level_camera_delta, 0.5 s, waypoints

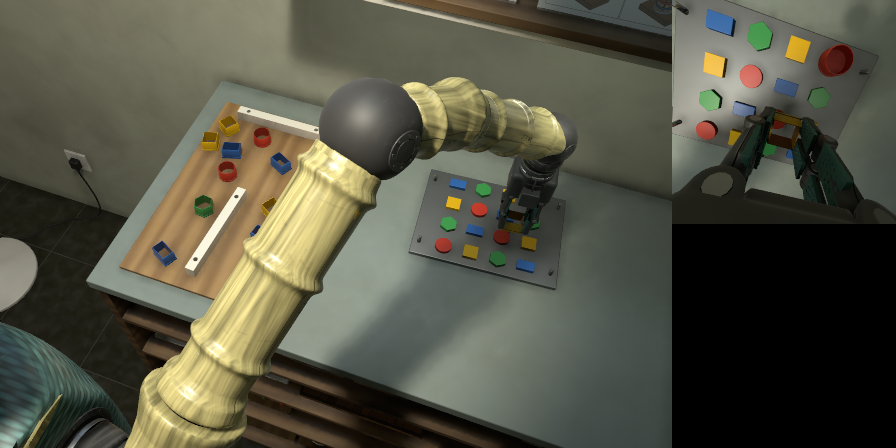R 370 1007 719, 0 100 0, 96 0 -28, 35. Base. Camera 1091, 1 82 57, 100 -1 0

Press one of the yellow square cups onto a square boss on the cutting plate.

R540512481500501500498 B500500500
